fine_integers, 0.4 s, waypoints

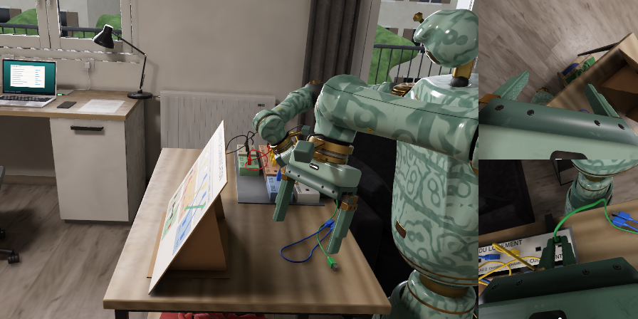R 362 -238 82, -64 1 -77, 1 100 0, 14. L 503 344 237, 20 15 -97, 57 -82 -1, 110. Base. Camera 662 932 582, -7 -93 -36, -100 5 6
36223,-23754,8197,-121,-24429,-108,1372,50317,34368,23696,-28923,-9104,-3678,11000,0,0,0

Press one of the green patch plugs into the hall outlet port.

36430,-23712,6960,-114,-24421,-108,0,50357,34361,23670,-28926,-9105,-3673,11000,4,-8,1
